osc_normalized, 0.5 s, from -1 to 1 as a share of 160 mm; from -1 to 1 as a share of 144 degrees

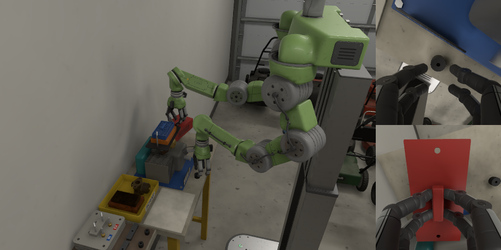R 563 -225 1000, 1 0 -100, -97 25 -1, 11, tips 19 -14 146, 18 13 146, -18 13 146, -18 -15 146. L 372 11 898, -1 0 -100, 49 -87 0, 33, tips 18 25 146, 18 -24 146, -18 -25 147, -18 25 146. Base. Camera 156 1040 1771, 23 -83 -51, -96 -27 0

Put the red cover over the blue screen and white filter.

[0.055, -0.008, 0.705, 0.002, 0.001, 0.049, 1.00, 0.000, 0.000, 0.000, 0.000, 0.000, 0.000, 0.000, 0.000, 0.000, 0.000, 0.000, 0.000, 0.000, 0.000, 0.000, 0.000, 0.000, 0.000, 0.47, 0.000, 0.000, 0.000, 0.000, 0.000, 0.000, 0.000, 0.000, 0.000, 0.000, 0.000, 0.000, 0.000, 0.000, 0.000]
